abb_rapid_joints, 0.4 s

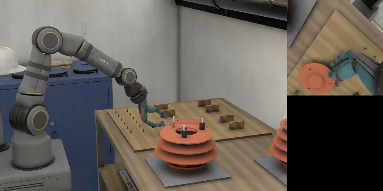R joints -38 13 -29 114 -7 25 -155, 541 40 67, 92 -13 -38, -37 6 -93, 13, tips 12 26 104, 20 53 105, 5 52 105. Torso joints 472. Base. Camera 40 -1457 628, 26 92 -28, 96 -28 -1
MoveAbsJ [-38.1,13.2,-29.1,114.5,-7.4,24.7,-154.8], vmax, fine, tool0;
g_MoveTo 13.5;
Set_thumb [12.3,26.3,104.2];
Set_index [20.2,52.5,105.2];
Set_middle [5.3,52.2,105.1];
Set_torso [472.0];
Set_base [0.0,0.0,0.0];

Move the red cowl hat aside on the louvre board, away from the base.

MoveAbsJ [-37.7,13.7,-28.8,114.6,-7.0,24.2,-155.0], vmax, fine, tool0;
g_MoveTo 13.6;
Set_thumb [12.3,26.0,104.2];
Set_index [20.5,52.4,105.4];
Set_middle [5.3,52.4,105.1];
